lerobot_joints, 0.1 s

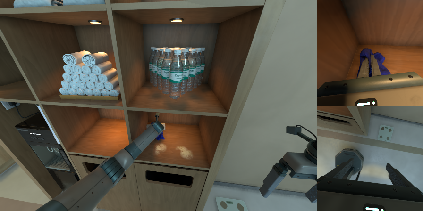R joints -21 114 20 138 -77 72 -125, 383 -385 1073, 0 0 -100, 0 -100 0, 128. L joints 51 4 -43 58 -5 -61 53, 915 117 878, 77 16 -61, 21 -98 0, 8. Torso joints 756. Base. Head 6 29. Camera 145 6 1508, 87 9 -48, 10 -99 0
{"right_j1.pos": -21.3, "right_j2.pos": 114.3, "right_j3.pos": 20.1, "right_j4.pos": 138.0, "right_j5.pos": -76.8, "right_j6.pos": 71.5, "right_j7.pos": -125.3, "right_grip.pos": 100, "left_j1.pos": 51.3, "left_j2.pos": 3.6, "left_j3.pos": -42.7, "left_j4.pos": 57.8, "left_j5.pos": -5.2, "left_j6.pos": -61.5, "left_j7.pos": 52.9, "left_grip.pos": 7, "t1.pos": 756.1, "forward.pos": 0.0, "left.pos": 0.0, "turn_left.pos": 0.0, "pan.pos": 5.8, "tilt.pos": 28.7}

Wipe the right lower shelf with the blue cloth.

{"right_j1.pos": -21.3, "right_j2.pos": 114.4, "right_j3.pos": 20.1, "right_j4.pos": 137.9, "right_j5.pos": -76.8, "right_j6.pos": 71.6, "right_j7.pos": -125.4, "right_grip.pos": 100, "left_j1.pos": 51.5, "left_j2.pos": 2.5, "left_j3.pos": -43.3, "left_j4.pos": 56.5, "left_j5.pos": -4.5, "left_j6.pos": -60.1, "left_j7.pos": 51.7, "left_grip.pos": 3, "t1.pos": 756.0, "forward.pos": 0.0, "left.pos": 0.1, "turn_left.pos": 0.0, "pan.pos": 5.7, "tilt.pos": 28.7}
